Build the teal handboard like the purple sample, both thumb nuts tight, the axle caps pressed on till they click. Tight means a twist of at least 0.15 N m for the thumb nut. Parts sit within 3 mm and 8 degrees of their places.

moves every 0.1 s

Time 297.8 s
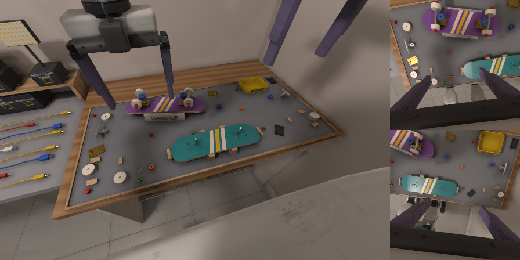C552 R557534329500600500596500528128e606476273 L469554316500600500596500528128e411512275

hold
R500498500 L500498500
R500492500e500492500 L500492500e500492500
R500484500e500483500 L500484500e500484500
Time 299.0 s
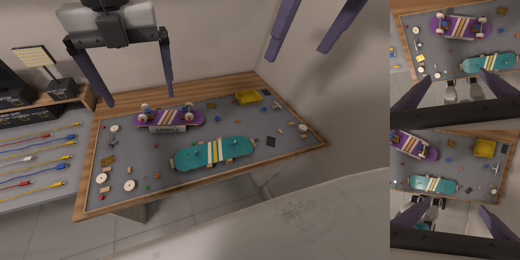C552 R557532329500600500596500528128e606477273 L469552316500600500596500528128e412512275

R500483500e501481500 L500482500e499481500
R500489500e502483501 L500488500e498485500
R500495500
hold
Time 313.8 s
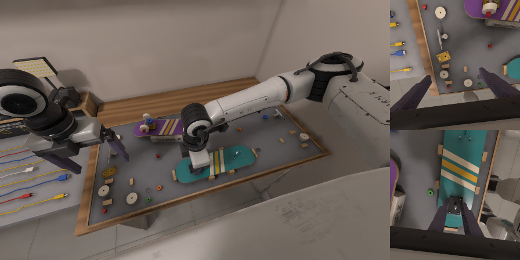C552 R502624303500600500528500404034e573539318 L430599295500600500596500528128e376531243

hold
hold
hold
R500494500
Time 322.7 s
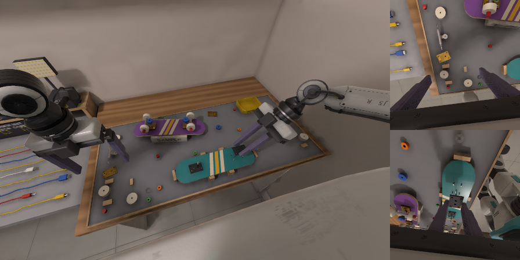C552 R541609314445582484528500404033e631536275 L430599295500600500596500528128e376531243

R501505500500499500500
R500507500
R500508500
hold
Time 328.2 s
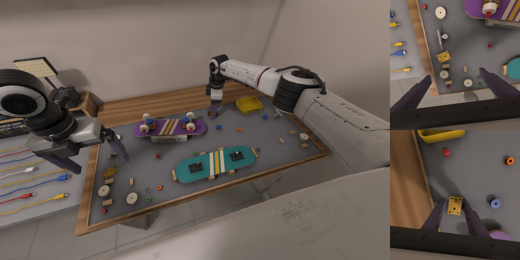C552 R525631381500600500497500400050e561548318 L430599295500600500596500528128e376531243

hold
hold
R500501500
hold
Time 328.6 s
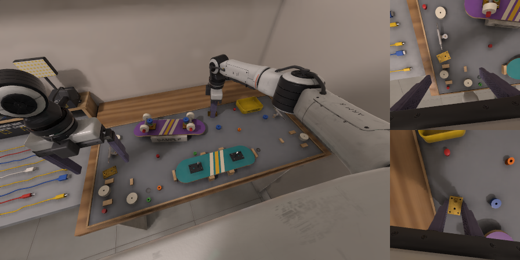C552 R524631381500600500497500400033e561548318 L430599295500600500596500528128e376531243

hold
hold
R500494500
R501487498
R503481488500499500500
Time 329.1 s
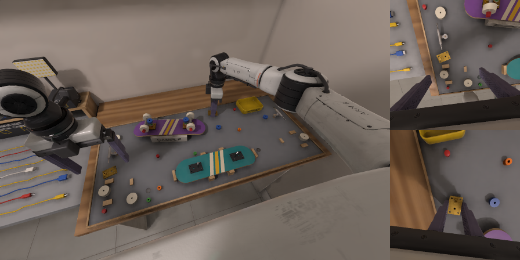C552 R524628381500600500497500400033e563547318 L430599295500600500596500528128e376531243

R507480474499497500500
R511482463499495501500
R513486457499494501500
R513488455499494500500
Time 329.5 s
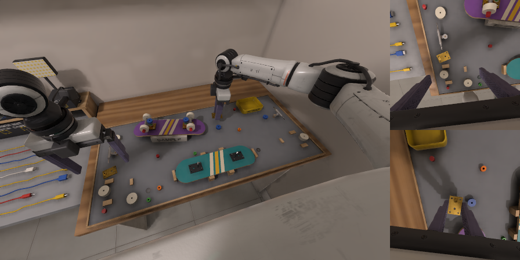C552 R529621367500600501504501400033e583543315 L430599295500600500596500528128e376531243

R512489454499494500500
R513489454498493500500e534490486
R513489455498493500500
R513488455498494500500
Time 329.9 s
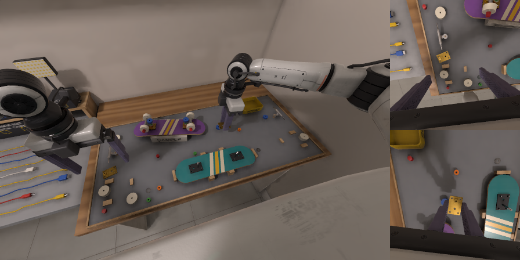C552 R534616347500600501514501401033e599539309 L430599295500600500596500528128e376531243

R512488455499494500500
R512489455499494500500
R512489455499494499500
R512489458499494499500
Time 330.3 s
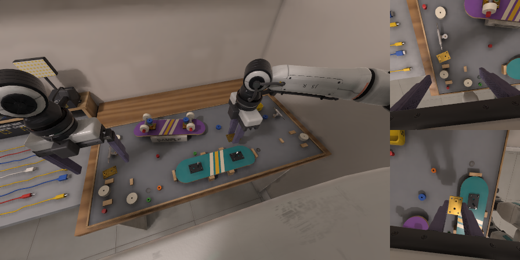C552 R539611329500600501521501402033e610537301 L430599295500600500596500528128e376531243

R511492462499495500500
R507501474498496500500
R503509487
R501508496
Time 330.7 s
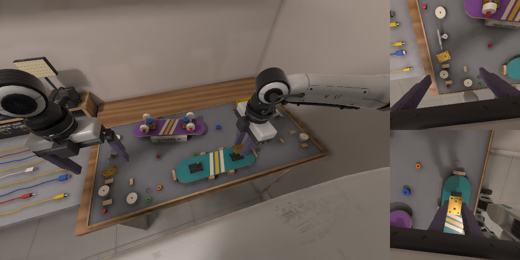C552 R543610315500600500528500404033e615537296 L430599295500600500596500528128e376531243

hold
hold
R500502500
R500505500501501500500
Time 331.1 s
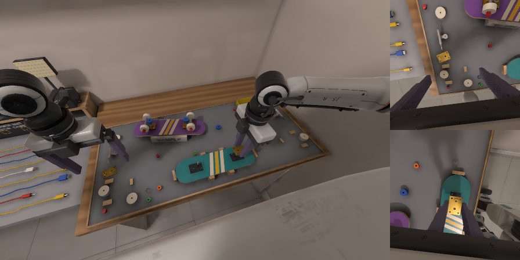C552 R543612315500600500528500404033e616537296 L430599295500600500596500528128e376531243

R500507500
R500508500500500500500
R500505500
hold
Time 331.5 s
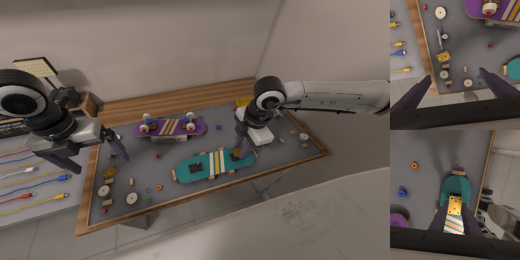C552 R543614315500600500527500404033e615538296 L430599295500600500596500528128e376531243

hold
R500506500
R500512500
R500514500
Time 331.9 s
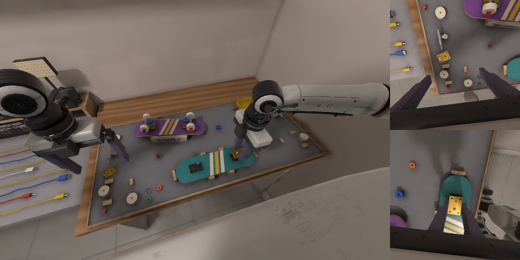C552 R543618315500600500527500404033e615539296 L430599295500600500596500528128e376531243

R500512500
R500510500
R500509500
R500507500
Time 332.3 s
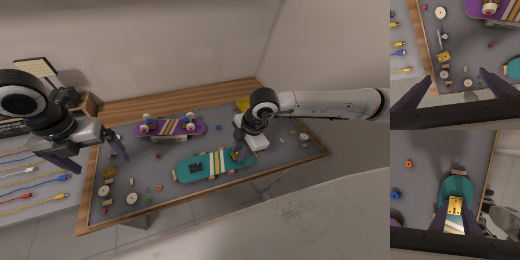C552 R543622315500600500528500404034e615541296 L430599295500600500596500528128e376531243

R500505500
hold
hold
R500501500500500500514
R500501500500500500509
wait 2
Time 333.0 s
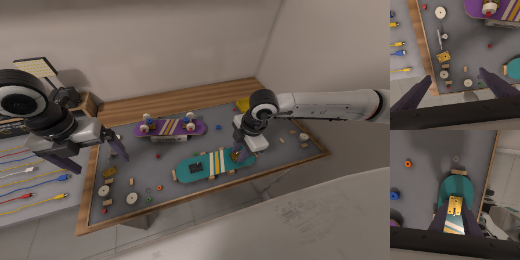C552 R543623315500600500528500404039e615542296 L430599295500600500596500528128e376531243

hold
hold
R500493500 L497505502500498500460
R500482500e502490500 L492514505500496500460
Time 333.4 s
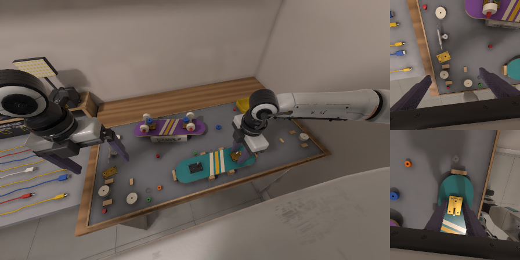C552 R543622315500600500528500404042e615541296 L430600295500600500596500529128e376531243

R501474500 L486524508500492500460
R500472500 L482532510500489500500
R498473508 L479535510501489500500
R494473521 L480534510501489500460
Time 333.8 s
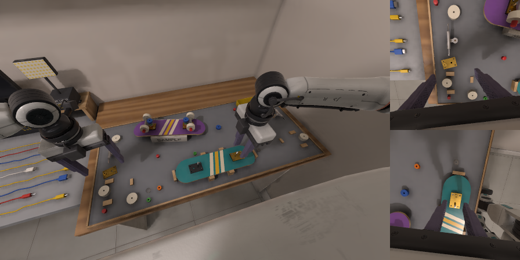C552 R543610316500600500527500404042e615537296 L422613299500600500591500543092e375537241

R491476533 L485529508501491500474
R489480542 L493522505
R488482545 L498513502
R489483543 L499505500
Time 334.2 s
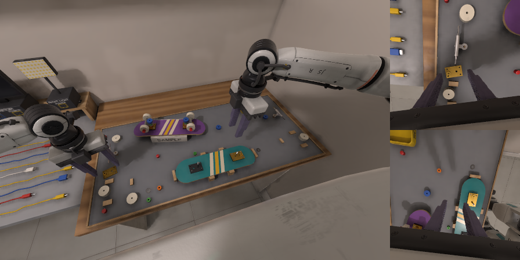C552 R538601333500600500527500404042e607534304 L418623301500600500587500550066e375541241

R491490534
R494502521 L500500500500499500500
R497507510
R499505504 L501499500500500500500
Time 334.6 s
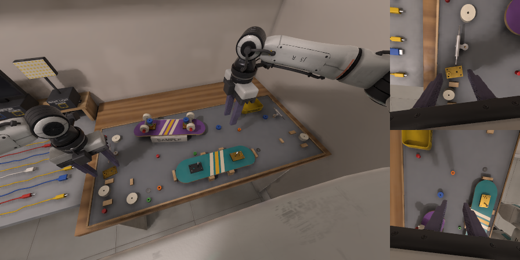C552 R536599343500600499527499404042e601534308 L418623301500600500586500550066e375541241

hold
hold
hold
L498512500
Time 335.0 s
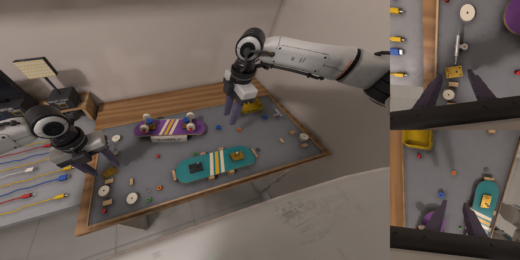C552 R535600344500600500528500404042e601534308 L418624301500600501587500550066e375541241

L497523499e502506502
Re500497500 L498521499
L500512500
L501506500
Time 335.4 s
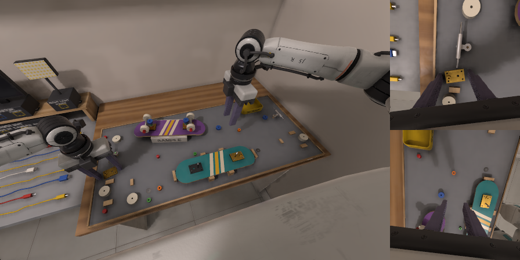C552 R535601344500600500527500404042e601534308 L417632301500600500587500550066e376544242

hold
R500500500
L500503499500500500473
hold
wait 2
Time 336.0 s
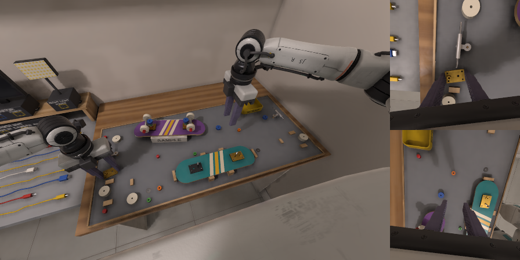C552 R536601344500600500527500404042e601534308 L417632301500600500587500550049e376544242

hold
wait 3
L500496499
L502489500
L515481501500501500500
